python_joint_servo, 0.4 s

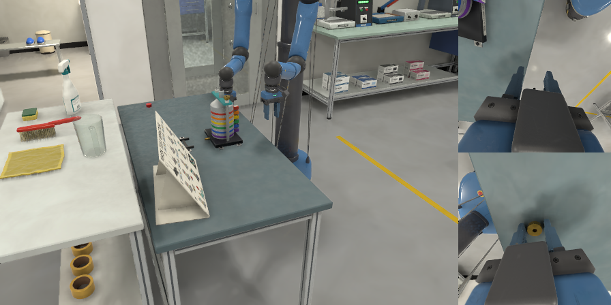R joints -26 10 84 0 -94 -46, 456 -35 15, 0 0 -100, 95 -32 0, 39. L joints 13 20 89 0 -109 -126, 540 319 121, 0 0 -100, -91 40 1, 44. Torso joints 723. Base. Camera 1893 1248 822, -66 -58 -48, -65 76 -2
right.servo_j([-0.448, 0.172, 1.459, 0.001, -1.633, -0.795])
right.gripper.move(0.039)
left.servo_j([0.220, 0.349, 1.545, -0.005, -1.897, -2.208])
left.gripper.move(0.044)
torso.move(0.723)
base.move(0.000, 0.000, 0.000)

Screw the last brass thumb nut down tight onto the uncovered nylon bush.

right.servo_j([-0.448, 0.172, 1.456, 0.001, -1.629, -0.795])
right.gripper.move(0.032)
